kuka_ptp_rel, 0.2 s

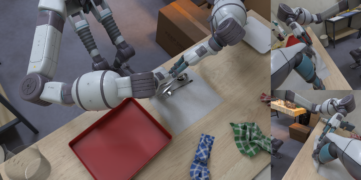R joints 106 42 -57 99 110 -88 -29, 673 -95 911, -26 0 -97, 0 100 0, 0, tips 18 55 152, 31 59 154, 3 60 154. L joints 106 42 -58 99 110 -87 -29, 676 90 909, -26 -1 -97, -1 100 0, 119, tips 21 14 152, 30 -130 153, 6 -130 154. Torso joints 278. Base. Camera 1069 -467 1790, -41 29 -87, 58 82 0

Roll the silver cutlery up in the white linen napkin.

R: PTP_REL {A1 0.01, A2 0.02, A3 0.01, A4 0.06, A5 0.00, A6 0.01, A7 0.04}
L: PTP_REL {A1 -0.09, A2 0.53, A3 0.01, A4 1.47, A5 -1.03, A6 0.67, A7 0.21}
L: GRIP(110.4)
L: SET_thumb({thumb_x 1.0, thumb_y -10.5, thumb_z 0.6})
L: SET_index({index_x -1.3, index_y 5.5, index_z 0.8})
L: SET_middle({middle_x 0.1, middle_y 6.4, middle_z 0.1})
